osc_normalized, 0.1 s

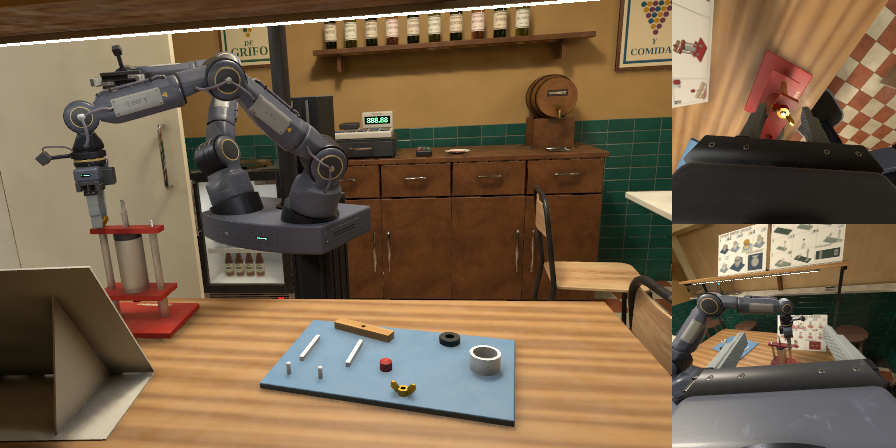R 272 -356 559, 70 71 -7, 71 -71 -3, 110. L 560 -61 248, 0 0 -100, -68 -73 0, 50. Base. Camera 1171 990 491, -80 -55 -25, -55 83 -5

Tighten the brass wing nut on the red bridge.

[0.000, 0.000, 0.000, 0.000, 0.000, 0.000, -1.00, -0.001, 0.002, -0.005, -0.012, -0.005, 0.006, 0.82, 0.000, 0.000, 0.000]
